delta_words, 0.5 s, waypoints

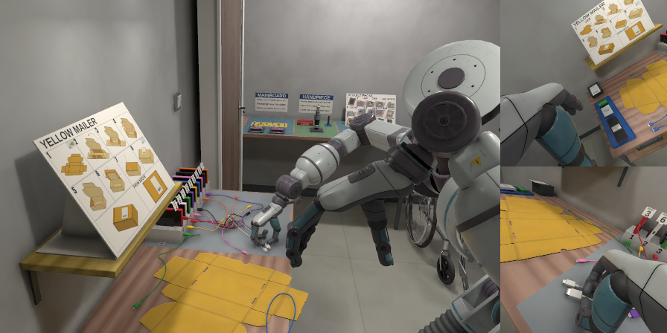R 78 826 1333, 7 97 -23, -96 1 -26, 0, tips 24 44 133, 27 72 136, 9 54 93. L 153 346 538, 0 100 0, 100 0 -8, 119, tips 21 14 152, 30 -130 154, 6 -130 154. Base. Camera 825, 1 35 94, 100 -2 0

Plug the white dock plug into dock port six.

R right 1 down 5 tipaway 0t504525485i505475485m500499495 L left 1 B500500500
